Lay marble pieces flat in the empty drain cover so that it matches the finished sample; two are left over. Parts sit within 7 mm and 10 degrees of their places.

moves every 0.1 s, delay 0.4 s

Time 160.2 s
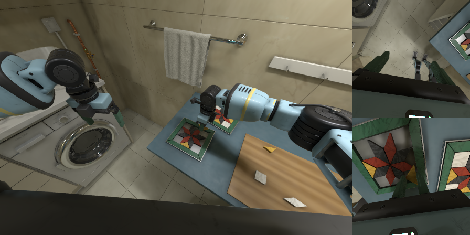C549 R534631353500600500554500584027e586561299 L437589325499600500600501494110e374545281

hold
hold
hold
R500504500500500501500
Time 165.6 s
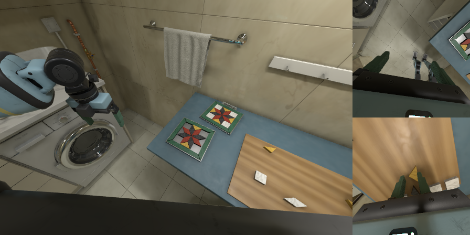C549 R670631263500600501575500566031e645541198 L437589324500600500600500494110e374545281

R500500500
hold
hold
hold
R500507500500500500508
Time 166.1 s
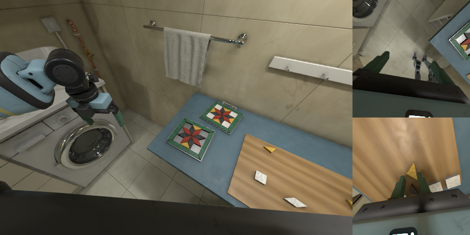C549 R671631262500600501576500565031e645541198 L437589324500600500600501494110e374545281

R500514500
R500514501
R500511501
R500508500
R501505500
hold
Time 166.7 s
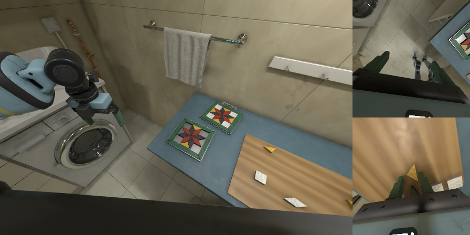C549 R671635262500600501576500565039e646542200 L437589324500600500600501494110e374545281

hold
hold
R499500499500500500484
hold
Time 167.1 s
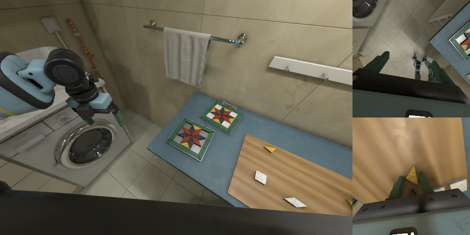C549 R671638262500600501576500565039e646542202 L437589324500600500600501494110e374545281

R500500500
hold
R500496500
R500489500500500500495
R496482503500501499500
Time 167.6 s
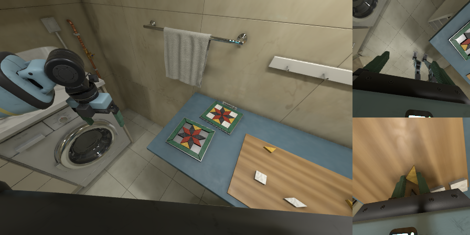C549 R671638262500600501576500565027e646542201 L437589324500600500600500494110e374545281

R487478508500503500500
R475482514500506500500
R464491519500510500500
R457498523500512500500e503505511
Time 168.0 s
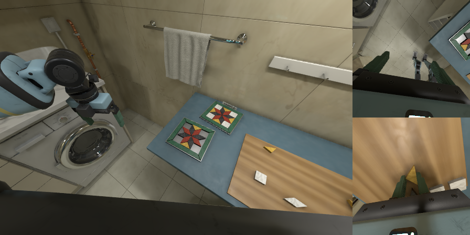C549 R671635262500600501576500565027e646541199 L437589324499600500600501494110e374545281

R455500525500512500500e503507513
R455500525501512500500
R455501523500512501500
R456499525501512501500
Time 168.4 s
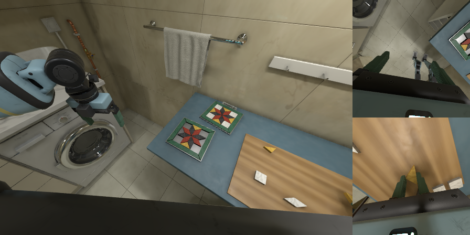C549 R656629271500600501584499554027e646542201 L437589325499600500600501494110e374545281

R455501524500512500500
R455500525500513500500
R455500525500513500500
R455500524500512501500e499507537
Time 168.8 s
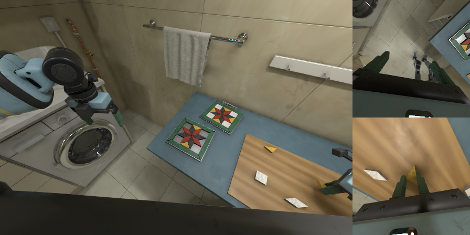C549 R639628280500600501592499540027e648543210 L437588324500600500600501494110e374545281

R455500524501512501500e495507541
R456500524501512500500e493507542
R455501523500512500500
R455499525500513500500
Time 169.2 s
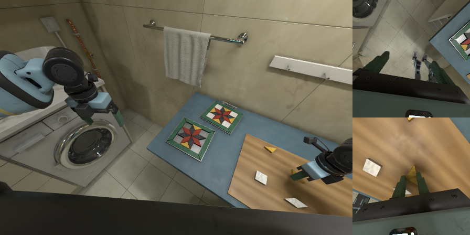C549 R619629290500600501598499522027e648548226 L437588324499600500600501494110e374545281

R455500524500513500500
R455500524501512501500
R455500524501512501500e478507543
R456500525500512500500
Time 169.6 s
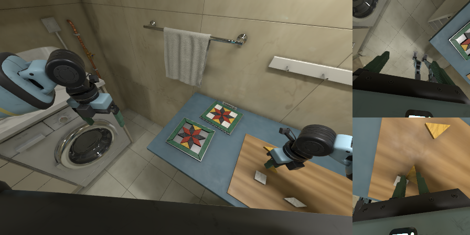C549 R596629303500600501600500501027e644552245 L437589325499600500600501494110e374545281

R456500525500512500500
R455500524500512500500
R455500523501512500500
R455500523501512501500e464505533
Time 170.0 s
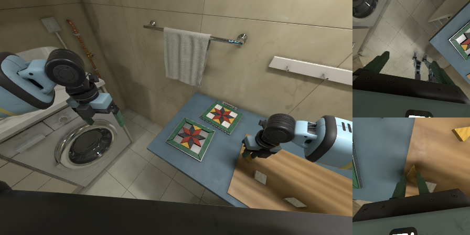C549 R576629313500600501598500482027e634556265 L437589324499600500600501494110e374545281

R455500524501512501500
R457501524500512500500
R461506521500511500500
R468507517501508500500
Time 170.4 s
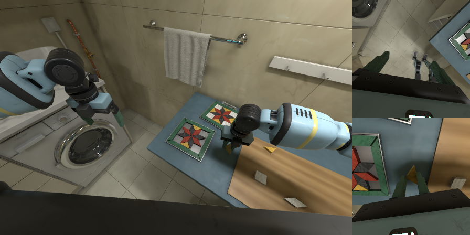C549 R559629323500600501594500466027e619559281 L437589324499600500600501494110e374545281

R479508512501505500500
R488506507501503501500
hold
hold
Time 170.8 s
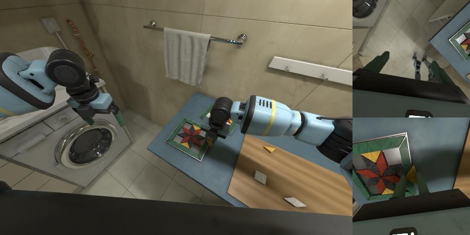C549 R540631333500600500586500450027e603563291 L437589325499600500600501494110e374545281

hold
hold
hold
R500504499499500500500
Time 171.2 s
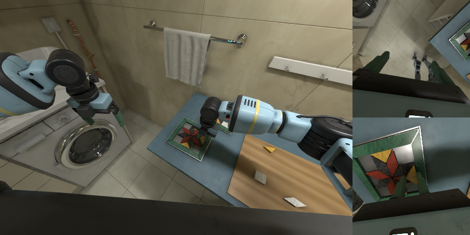C549 R536633335500600501585501447027e600565292 L437589325499600500600501494110e374545281

R500508499
R500508499499500500500e498501501
R500506500
R500506501
R500507501
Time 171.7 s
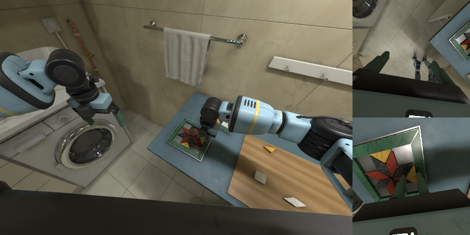C549 R536635335500600500585501447027e600566292 L437589325500600500600501494110e374545281

R500505501
R500504500
hold
hold
